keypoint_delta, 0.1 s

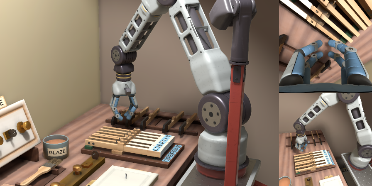R -61 612 1770, -1 100 1, -96 0 -27, 14, tips 19 -15 146, 18 15 146, -18 14 146, -18 -15 147. Camera 708, 0 28 96, 100 -1 0

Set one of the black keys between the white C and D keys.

R502501512508500489496500514t500500500i500500501m500500500r500500500
